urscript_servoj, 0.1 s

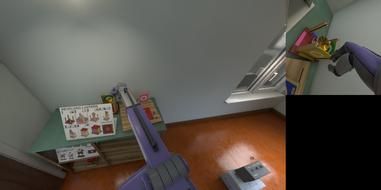R joints 8 92 153 19 -51 -71, 811 -69 211, 34 -34 -88, 69 72 -1, 14, tips 15 33 122, 24 62 123, 7 62 123, -9 32 78, -18 32 70. Torso joints 670. Base. Camera 28 124 860, 64 -42 -65, -55 -84 0
servoj([0.1436, 1.6129, 0.153, 0.3396, -0.8954, -1.2372])
rq_move(216)
set_thumb([0.015, 0.033, 0.122])
set_index([0.024, 0.062, 0.123])
set_middle([0.007, 0.062, 0.123])
set_ring([-0.009, 0.032, 0.078])
set_little([-0.018, 0.032, 0.070])
set_torso([0.670])
set_base([0.000, 0.000, 0.0000])

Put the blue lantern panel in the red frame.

servoj([0.1346, 1.6095, 0.136, 0.1956, -0.8412, -1.0317])
rq_move(215)
set_ring([-0.009, 0.031, 0.078])
set_little([-0.018, 0.033, 0.070])
